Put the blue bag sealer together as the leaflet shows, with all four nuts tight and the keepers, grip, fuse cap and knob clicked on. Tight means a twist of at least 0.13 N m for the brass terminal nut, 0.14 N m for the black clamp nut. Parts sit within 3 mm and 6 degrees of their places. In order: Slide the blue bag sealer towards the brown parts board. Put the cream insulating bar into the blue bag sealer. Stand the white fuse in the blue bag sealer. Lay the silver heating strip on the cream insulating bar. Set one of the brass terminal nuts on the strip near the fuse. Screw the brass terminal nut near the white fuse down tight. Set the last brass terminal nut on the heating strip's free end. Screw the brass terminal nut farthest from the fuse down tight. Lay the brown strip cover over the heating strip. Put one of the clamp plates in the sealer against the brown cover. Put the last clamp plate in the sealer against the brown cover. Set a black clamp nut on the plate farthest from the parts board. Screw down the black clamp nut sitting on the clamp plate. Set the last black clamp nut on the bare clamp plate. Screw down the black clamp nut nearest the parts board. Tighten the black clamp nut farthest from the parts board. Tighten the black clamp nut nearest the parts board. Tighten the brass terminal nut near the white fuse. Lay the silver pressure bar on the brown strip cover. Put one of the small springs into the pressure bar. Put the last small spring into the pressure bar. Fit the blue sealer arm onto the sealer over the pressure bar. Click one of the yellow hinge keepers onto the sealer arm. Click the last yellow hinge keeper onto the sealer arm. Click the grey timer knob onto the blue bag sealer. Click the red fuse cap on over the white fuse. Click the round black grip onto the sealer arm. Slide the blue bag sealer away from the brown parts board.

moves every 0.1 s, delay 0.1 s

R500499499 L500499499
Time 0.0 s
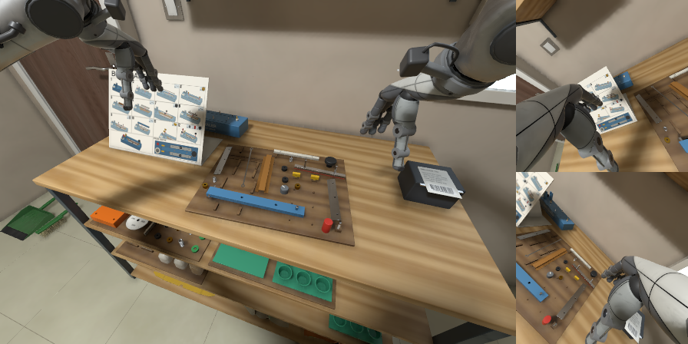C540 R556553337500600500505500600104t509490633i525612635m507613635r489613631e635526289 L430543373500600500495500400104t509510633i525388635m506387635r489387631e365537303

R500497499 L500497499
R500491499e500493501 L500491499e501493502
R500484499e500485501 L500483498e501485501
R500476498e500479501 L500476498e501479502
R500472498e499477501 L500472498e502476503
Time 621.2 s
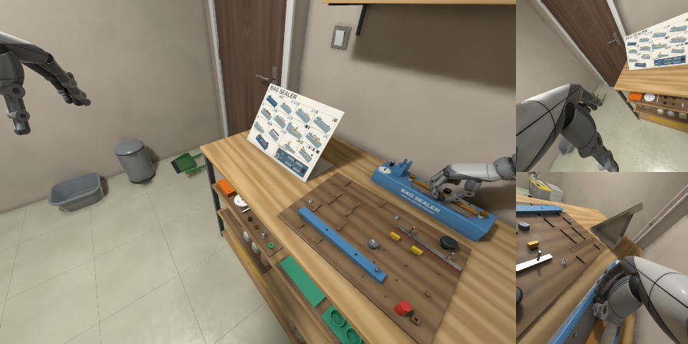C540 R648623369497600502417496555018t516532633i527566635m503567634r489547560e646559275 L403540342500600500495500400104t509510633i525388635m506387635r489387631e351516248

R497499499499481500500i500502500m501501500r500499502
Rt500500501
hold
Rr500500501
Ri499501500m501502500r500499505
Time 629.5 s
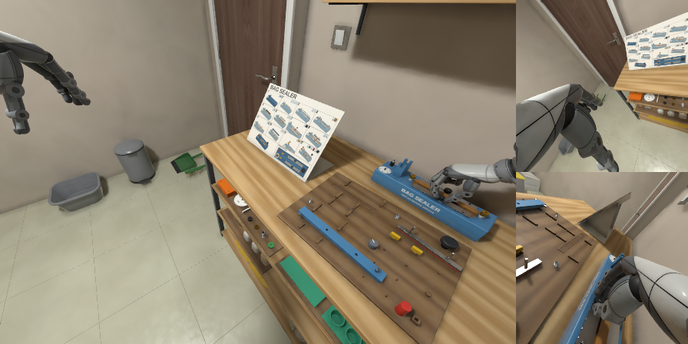C540 R647622368497600503439496579015t516533633i525563635m508567635r489547560e649553266 L403540342500600500495500400104t509510633i525388635m506387635r489387631e351516248

Ri500502499
Rt500499500
hold
Rt500501500
Rt500501500
Ri500499501
hold
Ri500499500
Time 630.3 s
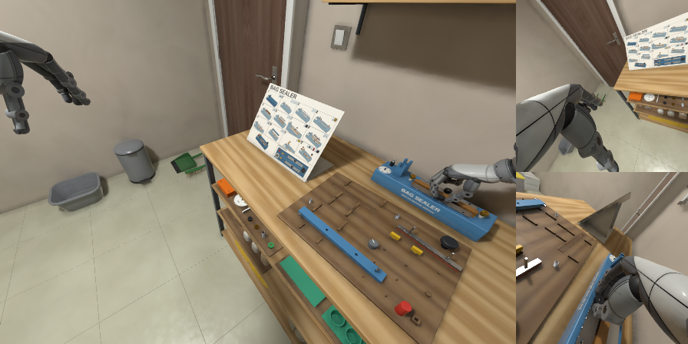C540 R647622368497600503439496579018t516532633i525564634m508568635r489547560e649553266 L403540342500600500495500400104t509510633i525388635m506387635r489387631e351516248

hold
R500499498
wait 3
Rt500499500i500501500m500501500
hold
hold
R499498499500497500500
R499498499500486500500
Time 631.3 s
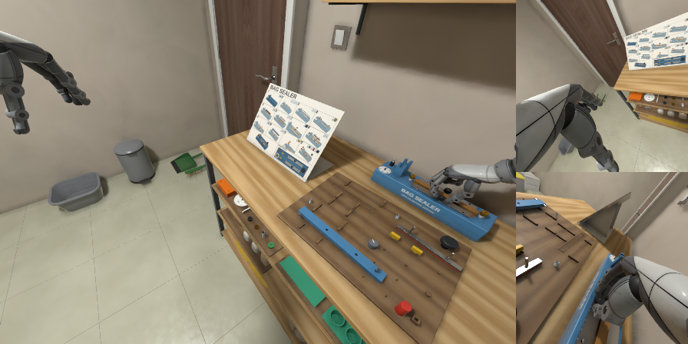C540 R647622368497600503439496579019t515532633i525565634m508569635r489547560e649552266 L403539342500600500495500400104t509510633i525388635m506387635r489387631e351516248

R500499500500473500500m500501500
R499500501500466500500i500501500r500499503
R499500500500466500500i500502500r500498504
R499498499500477500500
R498498499i500502501m499500500r500498504
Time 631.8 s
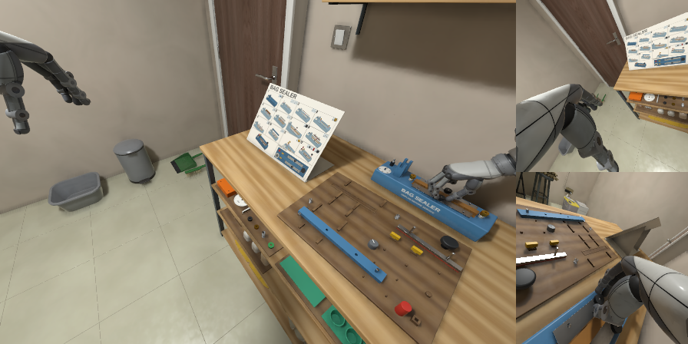C540 R647622368496600502409496540020t516532633i525567634m508570635r489545564e643560280 L403540342500600500495500400104t509510633i525388635m506387635r489387631e351516247

Rt500499501r500499503
Rr500499503
Ri501499500m500498500r500499505
Rt501503500i501496500m500495500
Rt501504500i500495500m500495500r500500503
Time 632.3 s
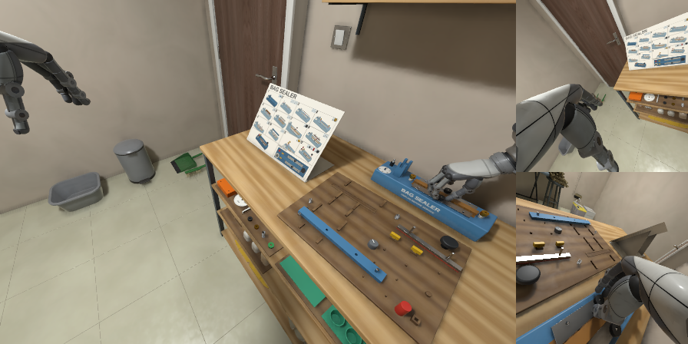C540 R647622368496600501408496539021t515531634i526568635m507569636r489543570e643561282 L403539342500600500495500400104t509510633i525388635m506387635r489387631e351516248

Rt501504500i500495500m500494500
Rt500499500i500495500m500494500
Rt500501500i500499500m500499500
Rt502515496i498494498m500494497r500500498
Rt503529489i497489495m499488493r500500497
R500499499500501500500t505537484i497484493m499484491r500500497
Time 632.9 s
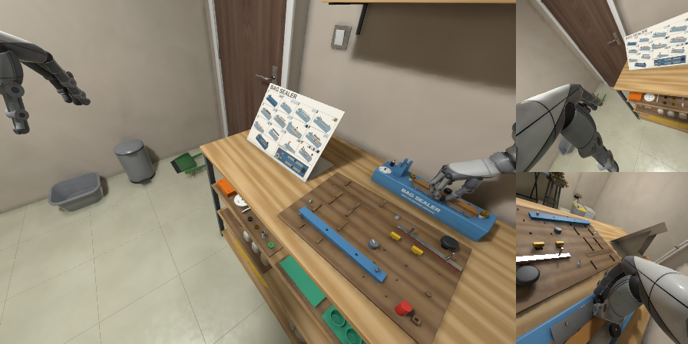C540 R647622368496600501408496539013t516533634i526562636m507563636r489543571e643561282 L403540342500600500495500400104t509510633i525388635m506387635r489387631e351516248

R499499499500507500500t504535484i497484493r500500497
R499498498500513500500t504535484i497483493m499483491r500500497
R499498498500517500500t504535484m498483491r500500497e509491481
R498498498500518500500t504535484i496484493r500500497
R498498498500518500500t504535484m496481490r500501497
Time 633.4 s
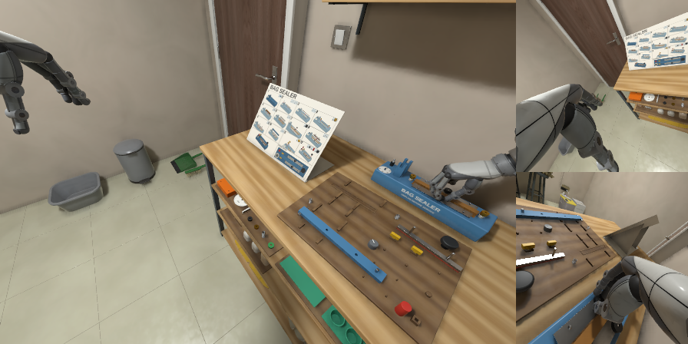C540 R647623368497600501417497555010t516535634i527560635m509564635r489543565e646558274 L403540342500600500495500400104t509510633i525388635m506387635r489387631e351516247

R499498499501517500500t504535484i495487494r500501497
R500498500501517500500t504534485
R500498501501518500500t504533485r500501498
R500498501501518500500t503531486
R501498501501518500500t503531485m505482490r500502499
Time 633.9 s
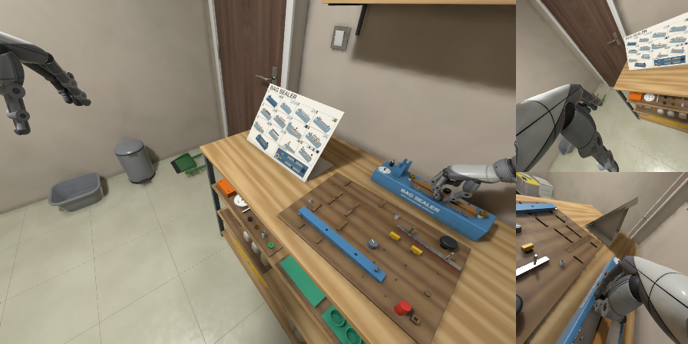C540 R647623368497600502435497576006t517538633i525558634m501562635r489545561e649554267 L403540342500600500495500400104t509510633i525388635m506387635r489387631e351516248

R501498501500518500500t502531485m505481490
R501499501500518500500t502531485m502480490
R499499500500517500500t501529488m499481491
R500498500501516500500t502533485i497485494m501481490
R500499500501511500500t502533485i497486494m501480489
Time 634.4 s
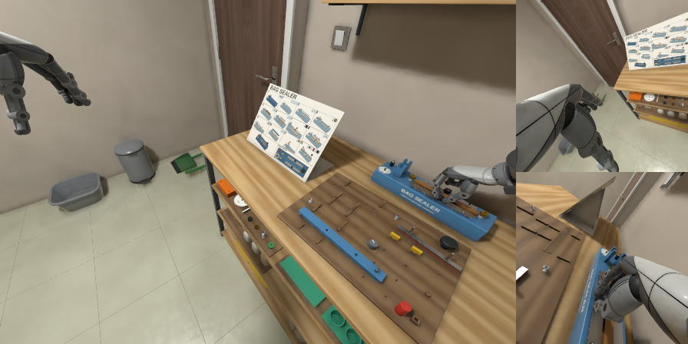C540 R647623368498600502461497592009t516537633i525560634m504564636r489547560e651549261 L403540342500600500495500400104t509510633i525388635m506387635r489387631e351516248

Rt502533485i498488495
Rt501532485m501479488
Rt501532485i498490496
Rt500525490i498493497m500483492
Rt500509497i499497499m496493497
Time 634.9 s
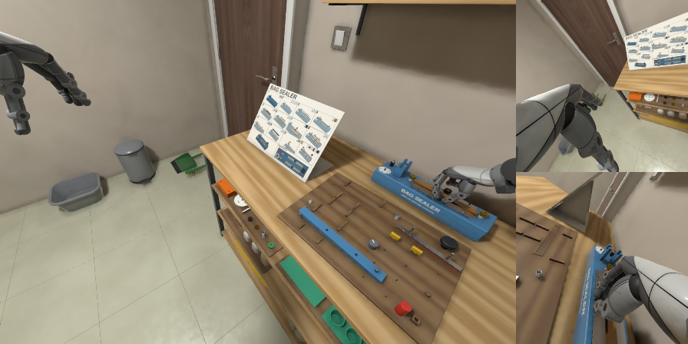C540 R647623368498600503470496595008t516537633i526557634m509565636r489547560e651547260 L403540342500600500495500400104t509510633i525388635m506387635r489387631e351516248

Rt500500499i499500500m496499500
R502499500500498499500t500499500i500501500
R502499500500496499500m499500500
R503499499500486500500t500501500i500501499m499500499
R503499499500473500500t500499499i500503499m499503499e496513519
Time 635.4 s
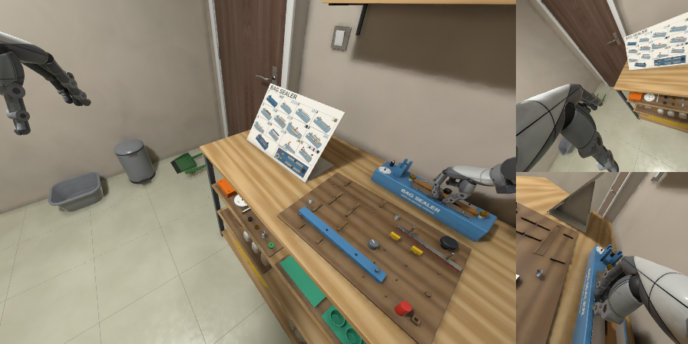C540 R647623368499600503468496595012t516534634i526559634m505566636r489547560e651548260 L403540342500600500495500400104t509510633i525388635m506387635r489387631e351516248

R502500500500461500500t499496500i500508500m500506499r500499503
R500499501500455500500i500509501m502505500r500499506
R499499500500456501500t500498501i499509501m502502500r500499506
R498498499499462500500i499503501m502499500r500499505
R498498499499476500500r500498504
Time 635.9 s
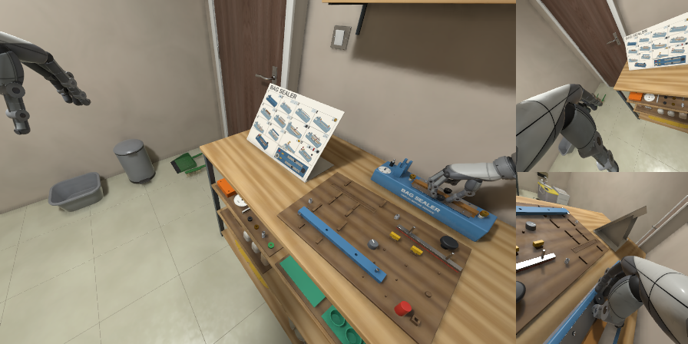C540 R647623368496600502414496552024t515531634i526571635m506571635r489545567e644560278 L403540342500600500495500400104t509510633i525388635m506387635r489387631e351516247

Rr500498504
R499499498i500499500
hold
Rt500501500i500499500m500498500
Rt501504500i500495500m500495500
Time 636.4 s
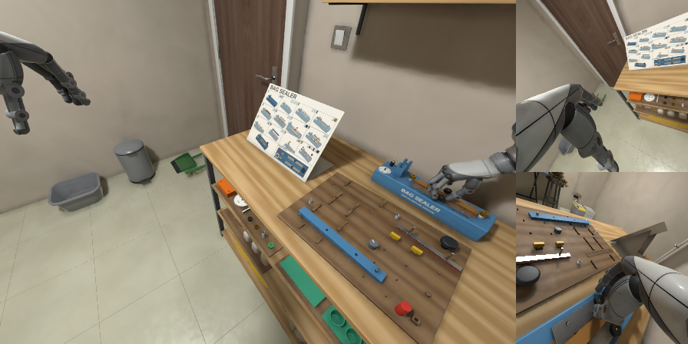C540 R647623368496600501408496539022t515531634i525570635m507570635r489543571e643560282 L403540342500600500495500400104t509510633i525388635m506387635r489387631e351516247

Rm500495500
Rt500499500i500495500m500495500
Rt500499500i500495500m500495500
Ri500495500m500499500
Ri500495500
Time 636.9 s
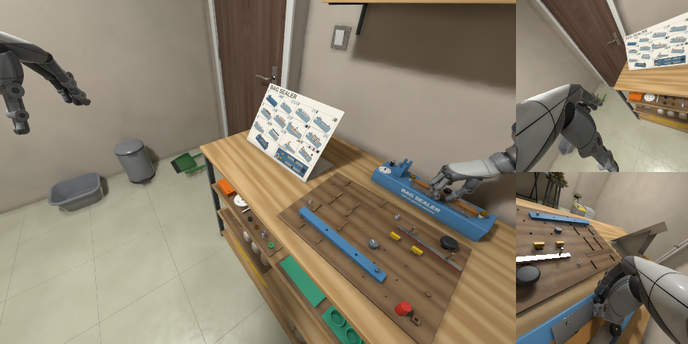C540 R647623368496600501408496539016t515532634i526564636m507564636r489543571e643560282 L403540342500600500495500400104t509510633i525388635m506387635r489387631e351516247

Rt501509498i499497499m500495498
Rt502522493i498492496m499489495r500500497
Rt503527490i498489494m499486493
R500499499500501500500t502525491m499487494r500500497
R499498499500509500500t503527489i497488495m499485493r500500497
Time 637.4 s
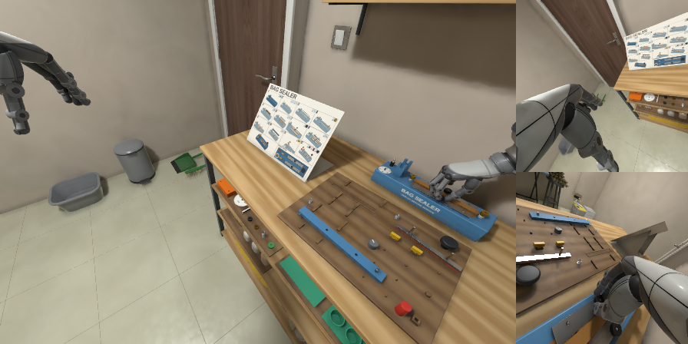C540 R647623368496600501408496539011t516535634i526561634m507563635r489543568e642561282 L403540342500600500495500400104t509510633i525388635m506387635r489387631e351516247

R499498499500519500500t503530488i496486495m499484492r500500497
R500498499501524500500t504534485i496485494m499482491r500500497e512489473
R500498499501524500500t503533485r500501497 Le499505505
R501499500501524500500t503533486i497485494m500479490r500501497e509485478
R502499501501525500500t503532486i498486494m502478489r500501497
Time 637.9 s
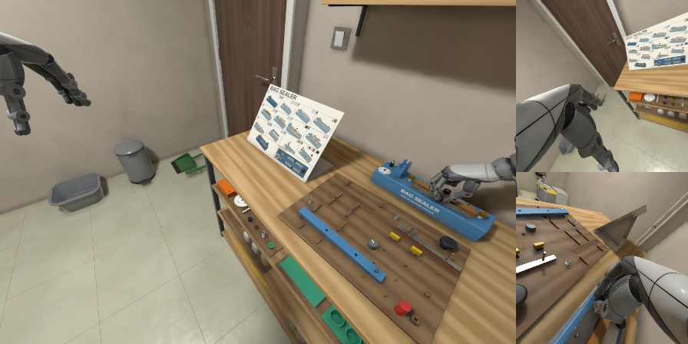C540 R647622368497600502429497570008t516537633i524558634m506564636r489544563e648555270 L403540342500600500495500400104t509510633i525388635m506387635r489387631e351516248

R502498501501525500500t503532485i498487494r500501498
R502499500500525500500t503534485i497487494
R503499500500525500500t503534485i496489495m498477487r499502499
R503499500501524500500t503534485
R501499499501515500500t503533485i496486493m500479488
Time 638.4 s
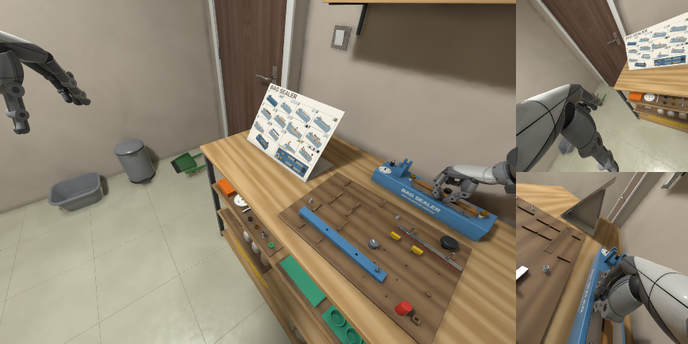C540 R647622368498600502461497592008t516536634i526559635m504562636r489546561e650549262 L403540342500600500495500400104t509510633i525388635m506387635r489387631e351516248

R502499500501506499500t502533485i497486494m502480489
Rt502532486i498488495m501478488
Rt502532485
Rt501524490i498491496m500483491
Rt500509498i499497499m499493498
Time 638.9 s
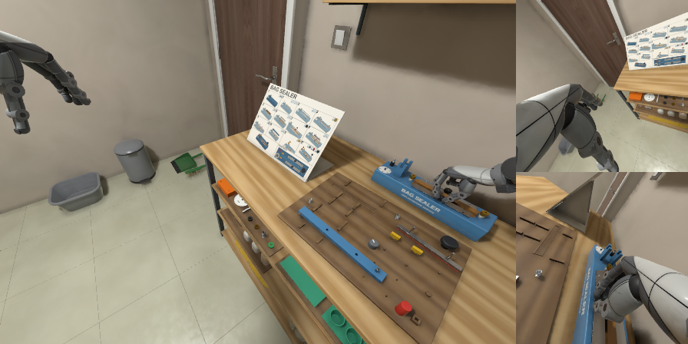C540 R647622368498600503470496595008t516537633i525558634m507564636r488547560e651546260 L404540342500600500495500400104t509510633i525388635m506387635r489387631e351516248

Rt500499500i499500500m499500500
R503499500500499500500i499501500
R503499499500496500500m500500499
R503500499500485499500t500500499i500501499m500501499
R503500500500473499500t500498499i500502499m499503499
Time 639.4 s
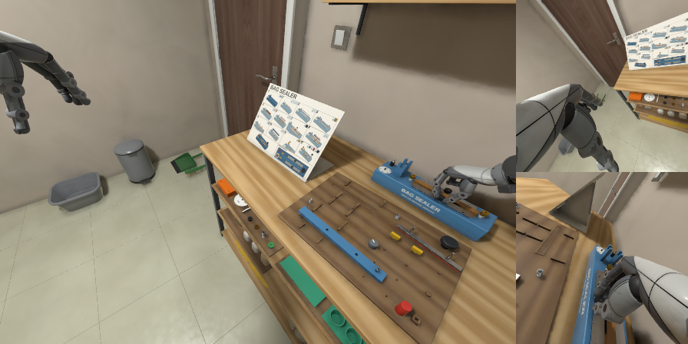C540 R647622368498600503466496594013t516534634i525561635m505566636r488547560e651547260 L404540342500600500495500400104t509510633i525388635m506387635r489387631e351516248

R502500500500462500500t499495500i500507500m500506500r500499503
R501499500500456501500t499496501i500509500m501505500r500499506
R499498500500456501500t500499501i499508500m502502500e482523548
R497498500500461500500i500503501r501499506 Le498504504
R497498499499476500500i500500501m501499500
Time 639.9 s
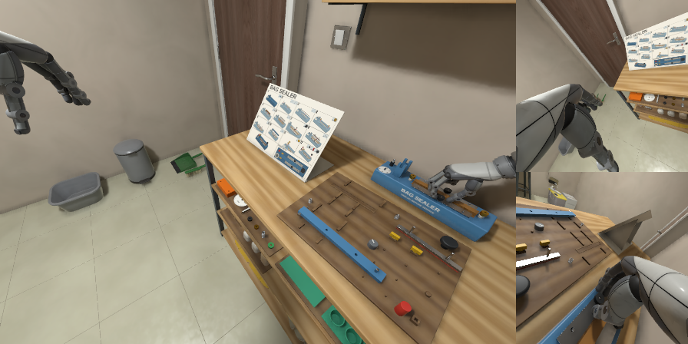C540 R647623368496600502414496551025t515530634i525571635m506571636r489545566e646558274 L403540342500600500495500400104t509510633i525388635m506387635r489387631e351516247

Ri500498500r500498504
Ri500499500r500499502
hold
hold
Rt500501500i500498500m500497500
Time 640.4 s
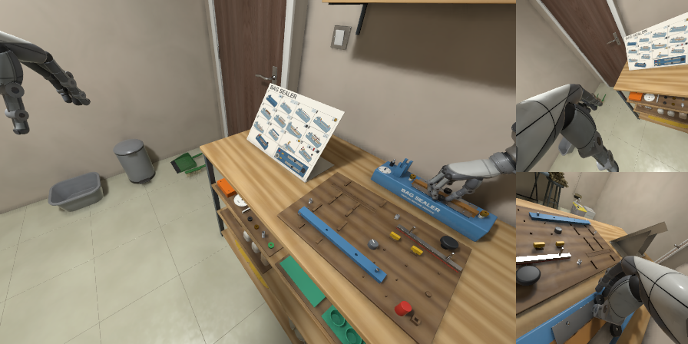C540 R647623368496600501408496539023t515531634i525570635m507570636r489544571e642560282 L403539342500600500495500400104t509510633i525388635m506387635r489387631e351516248

Rt501504500i500495500m500494500
Ri500495500m500494500
Rt500499500i500495500m500494500
Ri500495500
Ri500494500m500499499
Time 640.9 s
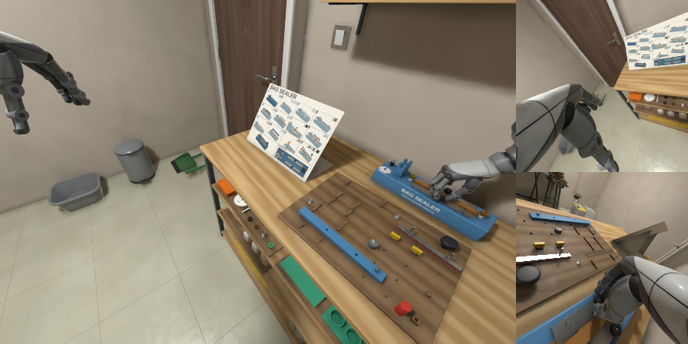C540 R647622368496600501408496539016t515531634i526563636m507564637r489544571e642560282 L403540342500600500495500400104t509510633i525388635m506387635r489387631e351516248

Ri500494500
Rt501508498i499496498m500494497
Rt502519495i498492496m499489496r500500497
Rt502523493i498490495m499487495
R500498499501502500500t502525491i497488495m499486494r500500497
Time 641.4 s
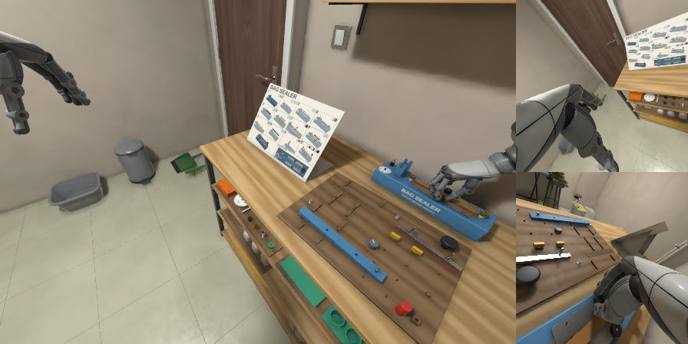C540 R647623368496600501408496539011t516534634i526560635m506562636r489544569e642560282 L403540342500600500495500400104t509510633i525388635m506387635r489387631e351516248

R500498499500511500500t502527489i497487494m499485492r500500497
R500498499500519500500t503530487i497485493m499483491r500500497
R500498499501524500500t503533486i496484493m499481490r500500497
R500498499501525500500t503532486r500501497
R501498500501525500500t503532486i496484493m503480489r500501497
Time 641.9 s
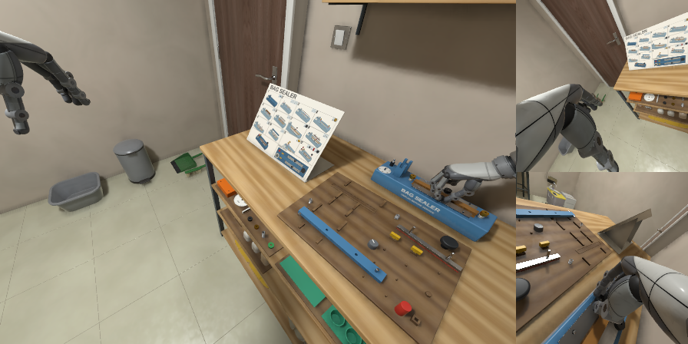C540 R647623368497600501422497562006t517538633i525559635m500560635r489544564e646558274 L403540342500600500495500400104t509510633i525388635m506387635r489387631e351516248

R501498501501525500500t503531486m505483491r500501497e507483481
R501498501501525500500t503531486m504481490r500501498
R501498500501525500500t504531485i495484493r500501499
R501499500500524500500t504532485m500478488r500502499
R500499499500522500500t505533485
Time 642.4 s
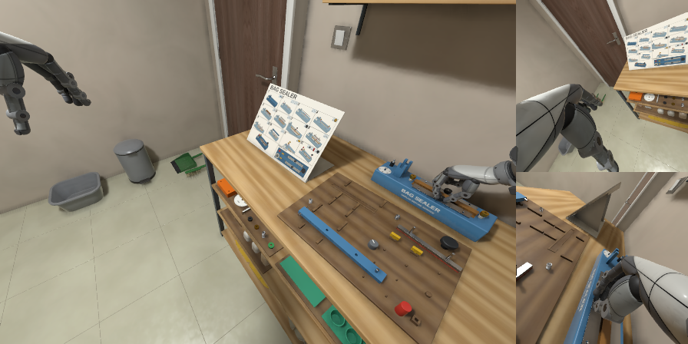C540 R648623368498600503455497589009t516537633i527560635m507563636r489546561e650549263 L403540342500600500495500400104t509510633i525388635m506387635r489387631e351516248

R500499499501514500500t505533485
Rt505533485
hold
hold
Rt506531487i497486494m500480490
Rt505523491i498490496m501484492
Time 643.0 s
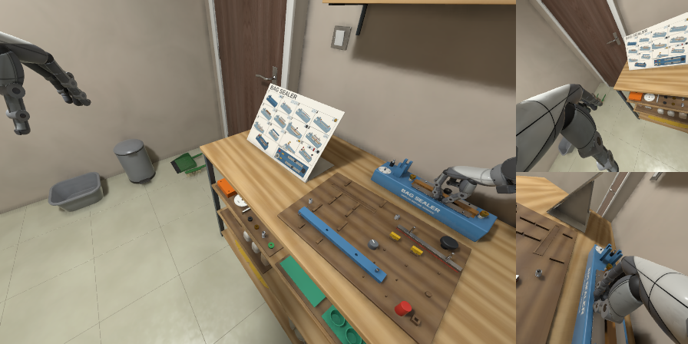C540 R647623368498600503470496595009t516536633i526559635m505563636r489547560e651546260 L403540342500600500495500400104t509510633i525388635m506387635r489387631e351516248

Rt505515495i499496498m503489495
Rt500509497m504490496
R504499500t500506498i499498499m501490496
Rt500504499i499499500m501491496
Rt501503500i499500500m501491497r500499501
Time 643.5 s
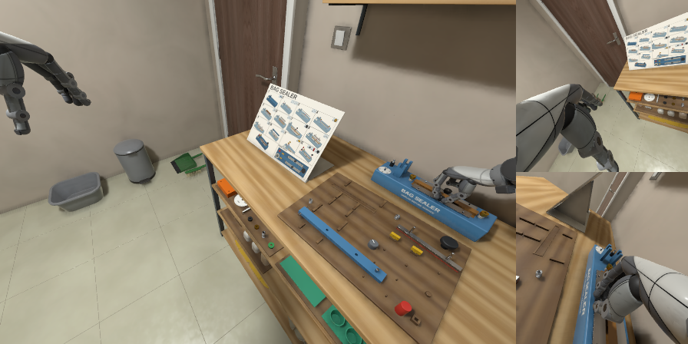C540 R647623368498600503470496595008t516536633i526557634m506565637r489547560e651546260 L403540342500600500495500400104t509510633i525388635m506387635r489387631e351516248

Rt501502500m500492497r500499502
Rt501503500i500499500m500495498
Rt501502499m500498499r500501500
Rt500501500i500499500m500501500r500501498
Rt500500499i499499499
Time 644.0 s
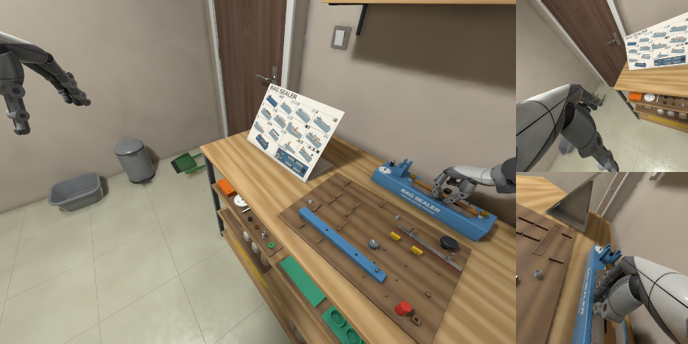C540 R647623368498600504470496595013t516534634i526560636m507565637r489547561e651546260 L404540342500600500495500400104t509510633i525388635m506387635r489387631e351516248

Rt500499500i499500499m500501500
Ri499500499
Rt500497500i499502500m500504500
Ri499503500m500505500
Rt500499500m499506500
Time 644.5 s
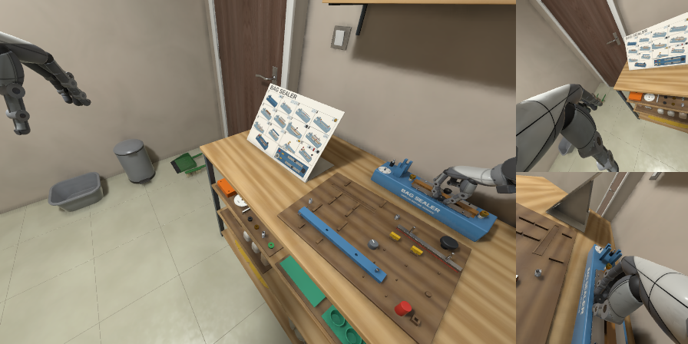C540 R647623368498600503470496595017t515532634i526563635m507567636r489547560e651546260 L403540342500600500495500400104t509510633i525388635m506387635r489387631e351516248

Rt500501500i500501499
Rt500502500m499505501
hold
R501497500i500499500
R501490501m500505502
R501483502500502500500i500498500m500505502
R498481507500508500500
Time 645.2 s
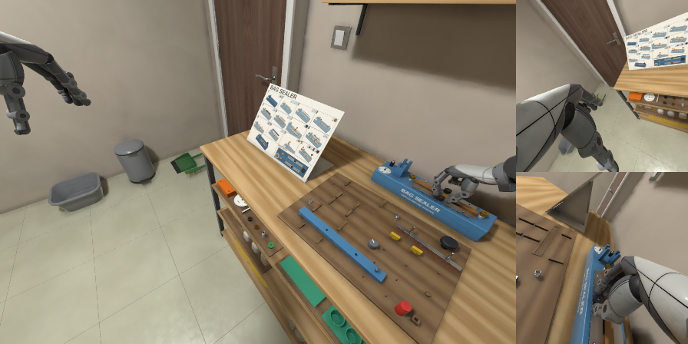C540 R648620368498600503471496595020t516533634i526565635m506572637r489547560e651546260 L403540342500600500495500400104t509510633i525388635m506387635r489387631e351516248

R494484512500515500500i500504500m500499499r500498505
R492488516500518499500m500497498
R492493518500519499500t500499500m500496498r500499506
R493496518501520499500i500502501r500499506
R493498518501520500500r500499505
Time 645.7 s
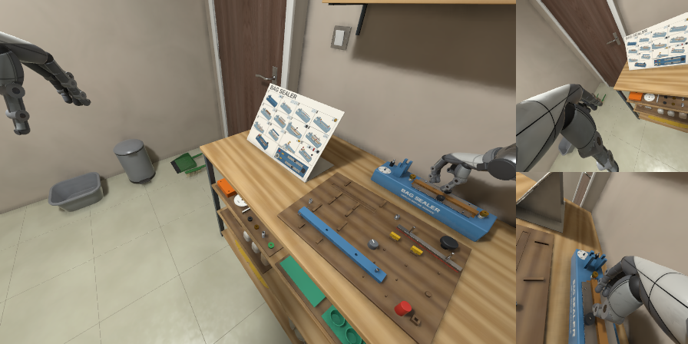C540 R645614376500600503498497600021t516532634i526568635m506570636r489545566e650545262 L403540342500600500495500400104t509510633i525388635m506387635r489387631e351516248

R493499517501520500500r500499504
R493500517500520499500
R493501517500520499500
R493502518500519499500e490513526
R493503518500519499500
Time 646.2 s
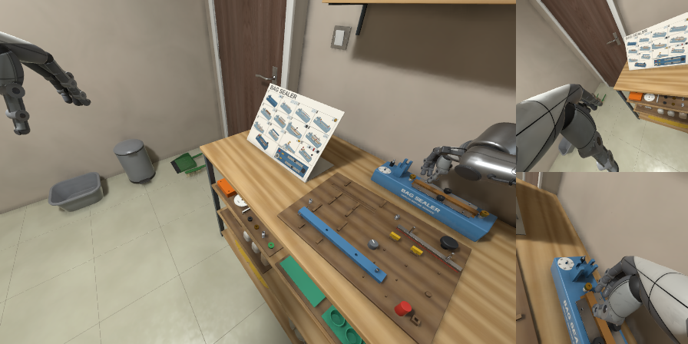C540 R641615386501600503537497593021t515532634i526569636m506569635r489544571e647552273 L403540342500600500495500400104t509510633i525388635m506387635r489387631e351516248

R493504517500519499500
R493506515501517499500
R495507512501514499500
R497505506500508499500
hold
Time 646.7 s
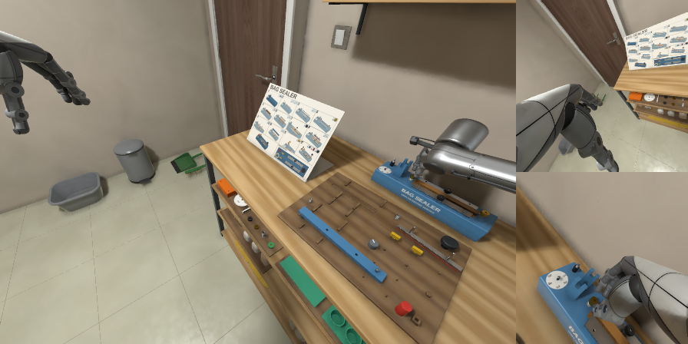C540 R639617393502600503560496580021t515532634i526569636m506569635r489544571e642557283 L403540342500600500495500400104t509510633i525388635m506387635r489387631e351516248

hold
R500499499500500500500
R500499499
hold
R500503499
R500507499
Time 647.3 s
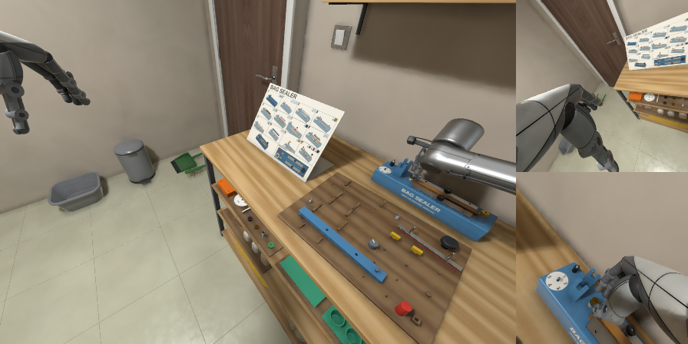C540 R639618393503600503560496580021t515532634i526569636m506569635r489544571e642558284 L403540342500600500495500400104t509510633i525388635m506387635r489387631e351516248

R499510499
R500509499
hold
hold
R499499499
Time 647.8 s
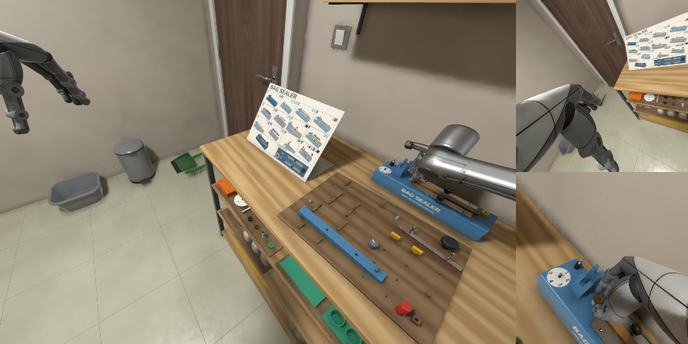C540 R639622393503600503560496580021t515532634i526569636m506569635r489544571e641560284 L403540342500600500495500400104t509510633i525388635m506387635r489387631e351516248

hold
Rt500501500i500497500m500498500
Rt501504501i500494500m500495500
Ri500494500
Rt501505500i500494500m500495500
Rt500501500i500494500m500495500
